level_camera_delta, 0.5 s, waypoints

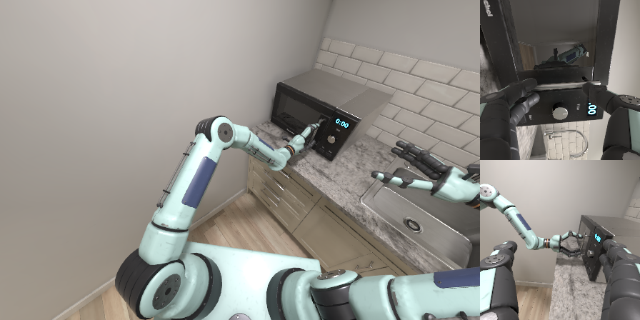R 492 395 338, -63 14 76, 77 -1 64, 152, tips 0 -92 177, 15 90 178, -15 90 178. L 388 550 658, 79 -5 61, -4 -100 -3, 82, tips 0 53 175, 15 -51 178, -15 -51 178. Camera 1618, 0 76 65, 100 0 0

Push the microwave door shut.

R504502501500500500500 L491497488497501510522t500514503i500487500m500490500
